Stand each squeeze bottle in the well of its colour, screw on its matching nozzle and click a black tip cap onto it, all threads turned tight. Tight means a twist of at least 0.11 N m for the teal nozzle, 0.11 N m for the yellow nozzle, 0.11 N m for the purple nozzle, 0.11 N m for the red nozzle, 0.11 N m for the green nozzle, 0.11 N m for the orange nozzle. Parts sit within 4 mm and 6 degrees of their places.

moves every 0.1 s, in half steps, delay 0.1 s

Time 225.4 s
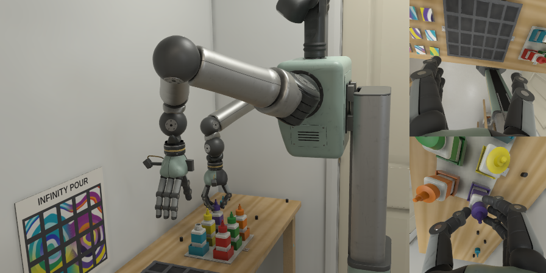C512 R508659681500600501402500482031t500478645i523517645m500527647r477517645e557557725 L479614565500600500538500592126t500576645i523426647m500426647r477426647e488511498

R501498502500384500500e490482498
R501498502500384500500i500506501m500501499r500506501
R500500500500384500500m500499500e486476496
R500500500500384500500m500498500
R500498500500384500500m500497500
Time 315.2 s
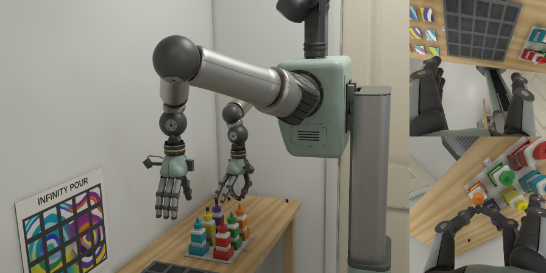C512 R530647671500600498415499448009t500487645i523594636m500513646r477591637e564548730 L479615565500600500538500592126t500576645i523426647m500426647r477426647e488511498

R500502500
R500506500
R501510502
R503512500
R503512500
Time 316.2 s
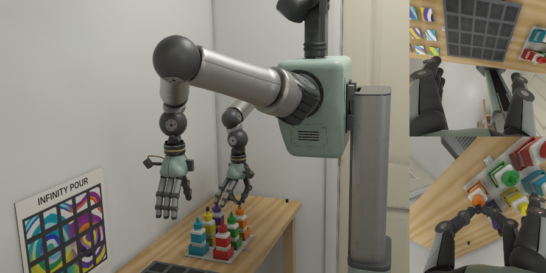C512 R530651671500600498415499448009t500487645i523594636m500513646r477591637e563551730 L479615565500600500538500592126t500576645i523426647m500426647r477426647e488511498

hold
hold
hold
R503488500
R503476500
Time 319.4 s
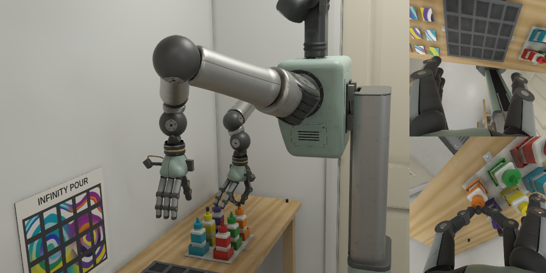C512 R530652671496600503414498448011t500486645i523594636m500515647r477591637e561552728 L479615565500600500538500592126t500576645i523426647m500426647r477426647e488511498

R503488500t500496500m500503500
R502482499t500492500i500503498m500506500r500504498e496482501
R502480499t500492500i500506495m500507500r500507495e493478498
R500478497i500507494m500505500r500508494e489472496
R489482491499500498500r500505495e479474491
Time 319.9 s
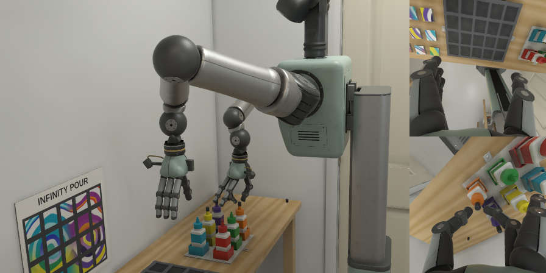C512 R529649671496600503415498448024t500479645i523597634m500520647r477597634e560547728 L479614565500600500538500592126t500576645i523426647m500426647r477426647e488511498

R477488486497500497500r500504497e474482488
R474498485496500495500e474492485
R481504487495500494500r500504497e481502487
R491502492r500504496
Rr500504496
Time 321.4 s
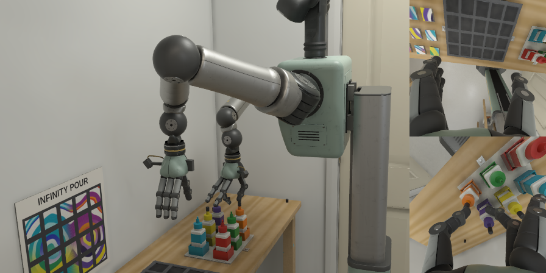C512 R524649668500600500415500448026t500478644i523598634m500522647r477602629e555546725 L479614565500600500538500592126t500576645i523426647m500426647r477426647e488511498

R503518500t500498501
R500520500
R500522500t500496502
R502524499
R503524500
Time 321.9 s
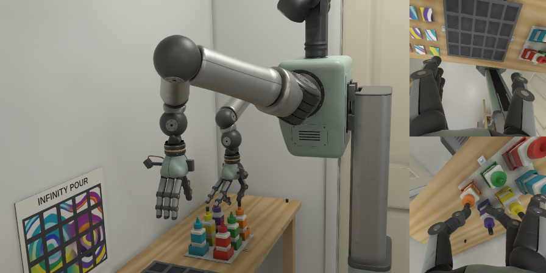C512 R524650668501600501415502448026t500478643i523598634m500522647r477602629e554547725 L479615564500600500538500592126t500576645i523426647m500426647r477426647e488511498

Rt500496503
Rt500495504
hold
Rt500494504
R503514500t500494504
R503504500
R503494500t500494504
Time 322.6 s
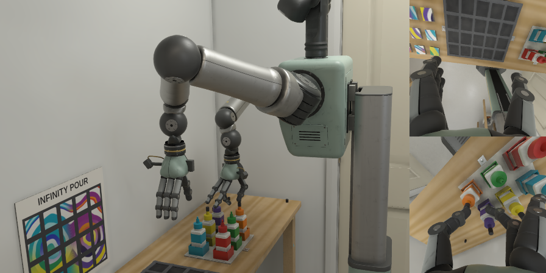C512 R524649667501600501415502448027t500477644i523598634m500522647r477602629e554547725 L479615564500600500538500592126t500576645i523426647m500426647r477426647e488511498

R507488502
R515490505
R523494512t500501500
R526500515t500504498
R523504512t500504497
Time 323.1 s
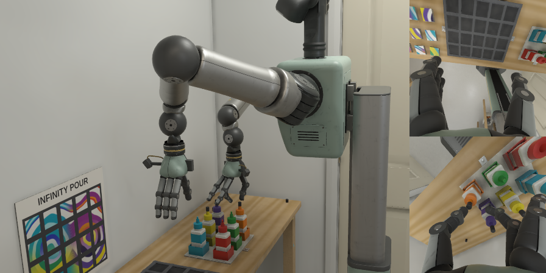C512 R527648669500600500415500448032t500472648i523598634m500522647r477602629e559546728 L479614565500600500538500592126t500576645i523426647m500426647r477426647e488511498

R514516507
R504524502
R500520500
R502512499t500501500
hold
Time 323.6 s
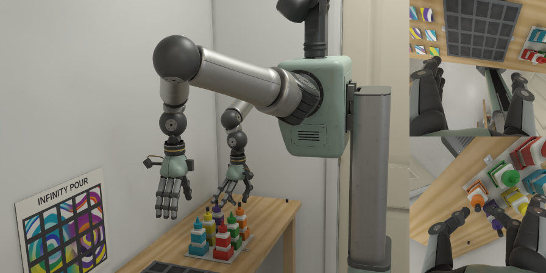C512 R529652671500600500415500448028t500476645i523598633m500522647r477602629e560549728 L479615565500600500538500592126t500576645i523426647m500426647r477426647e488511498

hold
hold
hold
R501500502500502500500t500502500i500505496m500498500
R501500502500504500500t500505500m500494500
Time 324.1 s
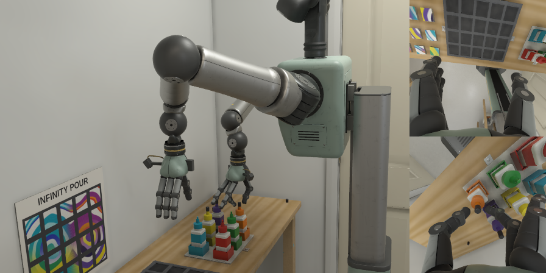C512 R529653671500600500414500448027t500477645i523598633m500522647r477602629e560549728 L479614565500600500538500592126t500576645i523426647m500426647r477426647e488511498

R502500499500502500500t500505500m500491500
R502498499500498500500t500505500m500495500
Rt500505500m500494500
Rt500505500
Rt500501499m500498499
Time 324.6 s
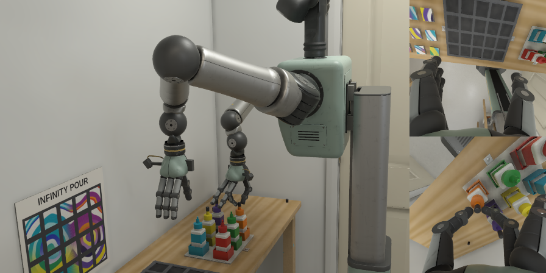C512 R529653671500600500414500448012t500484645i523601631m500513647r477602629e560549728 L479614565500600500538500592126t500576645i523426647m500426647r477426647e488511498

R503496500t500504498i500500499m500493497r500498502e496492498
Rt500507497i500497502m500488495r500494505
R502496499i500494505
Rt500507498i500494505r500494505
Ri500495504r500494505
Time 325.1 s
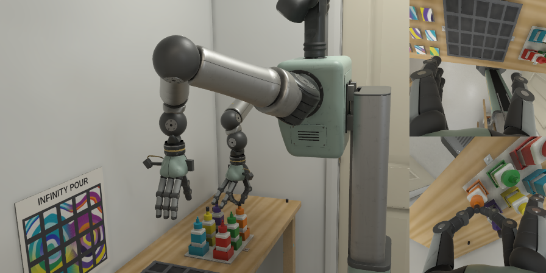C512 R529652671500600500414500448008t500485644i523594637m500511646r477597634e560548728 L479615565500600500538500592126t500576645i523426647m500426647r477426647e488511498

R503498500t500507498i500496503r500493505
Rr500493505
Ri500498502m500490496r500493504
Rt500507497m500489496r500493504
Rt500506498m500492497r500496503
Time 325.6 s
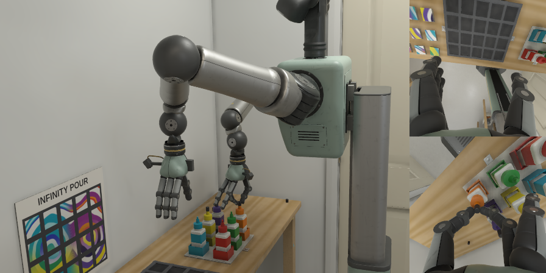C512 R529652671500600500414500448008t500485644i523589640m500511646r477587640e560548728 L479615565500600500538500592126t500576645i523426647m500426647r477426647e488511498

R503502500t500502499i500501499m500497499r500501499
R503504500t500499500m500500499r500504497
R503504500i500501500m500501500
Rt500499500i500501500r500503498
Rt500499500m500501500
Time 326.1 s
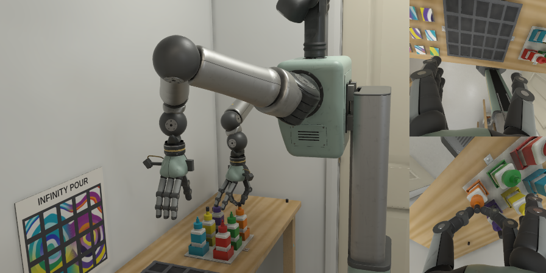C512 R529653671500600500414500448011t500484645i523591639m500513646r477589639e560548728 L479615565500600500538500592126t500576645i523426647m500426647r477426647e488511498

R502498499t500496500m500503500r500501500
R502494499t500492500i500504497m500509500r500504497
R501488502t500490500m500510500r500508494
R499478511t500493500i500511492r500509493
R495470525r500508494
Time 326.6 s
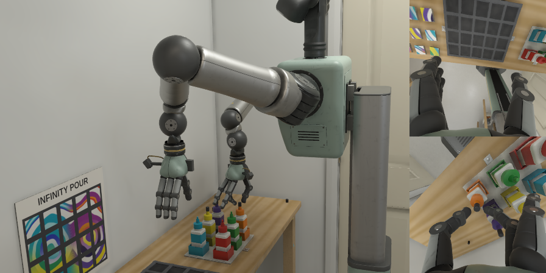C512 R529650672500600500414500448028t500476645i523594637m500522646r477596634e561547729 L479615565500600500538500592126t500576645i523426647m500426647r477426647e488511498

R485478556500498500500i500507494r500506496
R476492585500496500500i500505495m500501500
R468508607500496500500
R466520617500494500500e540494516
R465530621500494500500i500502499r500502498e526500509
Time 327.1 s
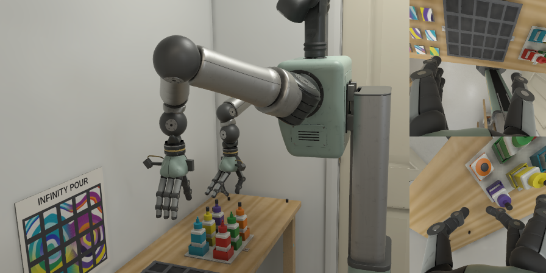C512 R522650695500600500416500445031t500474645i523601630m500523646r477601631e573544734 L479615565500600500538500592126t500576645i523426647m500426647r477426647e488511498

R463534619501494502500e511504504
R465542615501492502500
R466546614501492502500
R468552610501494502500
R468556610501494502500
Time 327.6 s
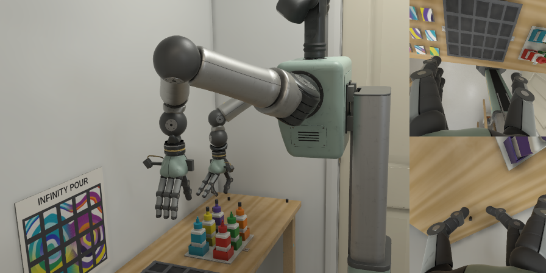C512 R512662726500600500420500440031t500474645i523603629m500523646r477601631e572547734 L479614565500600500538500592126t500576645i523426647m500426647r477426647e488511498

R470558600501494502500
R474556583501496502500
R481546561
R489532539
R497516518
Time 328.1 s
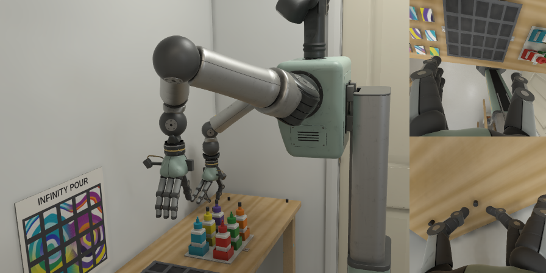C512 R505675747500600499422500438031t500474645i523603629m500523646r477601631e561557728 L479615565500600500538500592126t500576645i523426647m500426647r477426647e488511498

hold
R502498499501498502500
hold
hold
R502516499t500501500m500499500r500502498
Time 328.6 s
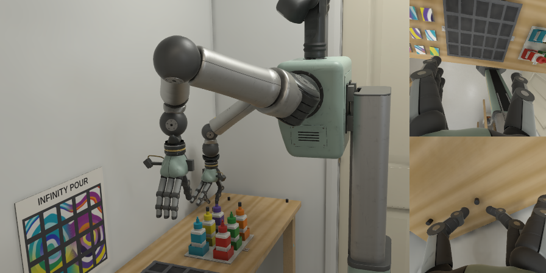C512 R505676748500600500422500437031t500474645i523603629m500523646r477601631e561558727 L479614565500600500538500592126t500576645i523426647m500426647r477426647e488511498

R504532499t500504500m500496500e480518483
R504532499e477524483
R502524499t500504500m500496500
R503520497t500504500m500496500
R504514499t500504500m500496500
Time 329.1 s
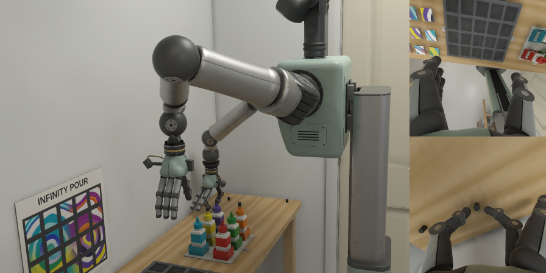C512 R505684748500600500422500437023t500479645i523603629m500519646r477600631e558563724 L479615565500600500538500592126t500576645i523426647m500426647r477426647e488511498

R502506499t500504500m500496500
Rt500504500m500496500
Rt500504500m500496500
Rt500504500m500496500
Rt500504500m500496500
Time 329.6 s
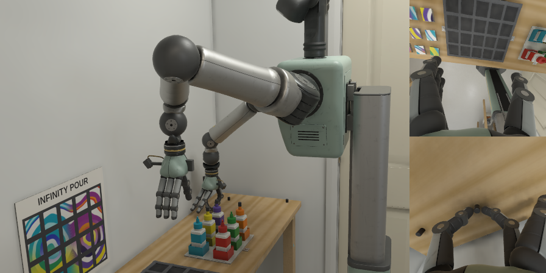C512 R505685748500600500422500437012t500484645i523603629m500514646r477600631e558564724 L479615565500600500538500592126t500576645i523426647m500426647r477426647e488511498

Rt500504500m500496500
Rt500501500m500498499r500502498
Rt500502499i500497502m500496498r500499500
Rt500503499i500496504m500494498r500498501
Ri500494505r500498501
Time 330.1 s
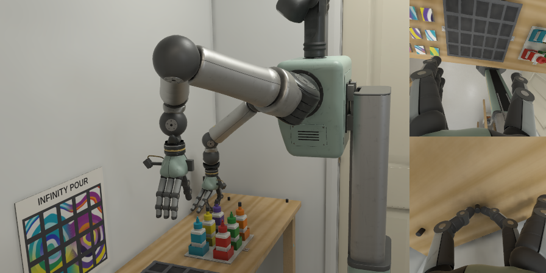C512 R505685748500600500422500437009t500485645i523600631m500512646r477597634e558564724 L479615565500600500538500592126t500576645i523426647m500426647r477426647e488511498

Ri500494505
Rr500502499
R503498497
Rt500504499i500497502
hold
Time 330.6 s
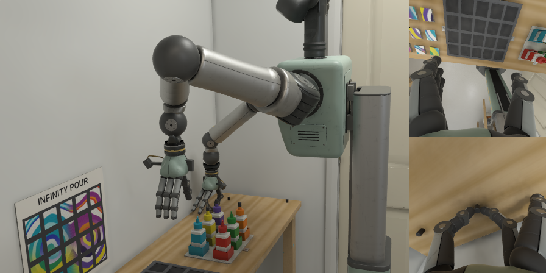C512 R505685748500600500422500437009t500485645i523594636m500512647r477596635e558564724 L479615565500600500538500592126t500576645i523426647m500426647r477426647e488511498

hold
R503478492i500498501r500499501
R506458479
R509448455
R512446429
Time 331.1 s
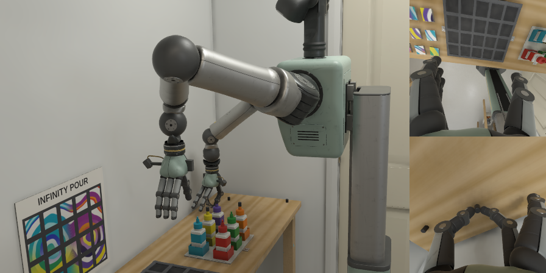C512 R506678743500600500422500437009t500486645i523591638m500512647r477596635e562558728 L479615565500600500538500592126t500576645i523426647m500426647r477426647e488511498

R515442410e526460520
R516438399e519462516
R517440395e508468509
R518442392
R518444392
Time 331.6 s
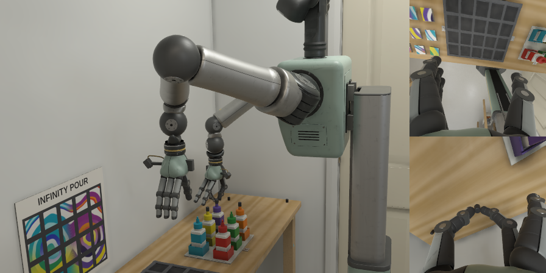C512 R510664719499600501422500437009t500486645i523591638m500512647r477595636e568549732 L479614565500600500538500592126t500576645i523426647m500426647r477426647e488511498

R516446393
R518448389499500498500
R518450389
R518454389e452482478
R519458385
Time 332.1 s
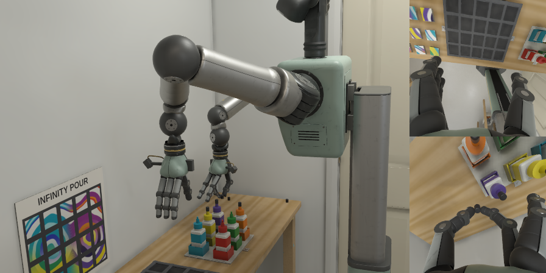C512 R514649686499600500422500437009t500486645i523591638m500512647r477595636e563544730 L479614565500600500538500592126t500576645i523426647m500426647r477426647e488511498

R519466385
R519474385
R519488394e428502451
R516500409e427488444
R512510429e440490449
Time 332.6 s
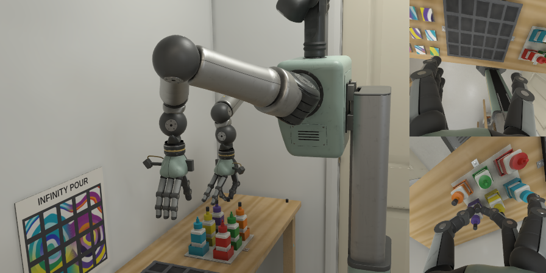C512 R519644657500600500422500437009t500486645i523591638m500512647r477595636e545542718 L479615565500600500538500592126t500576645i523426647m500426647r477426647e488511498

R509516455e465506469
R507510481e487514485
R505502496e497504497
Re501500502
hold
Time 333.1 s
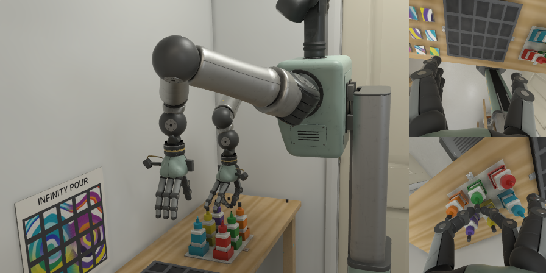C512 R520646651500600500422500437009t500486645i523591638m500512647r477595636e540543714 L479615565500600500538500592126t500576645i523426647m500426647r477426647e488511498

hold
hold
hold
hold
R503500503
hold
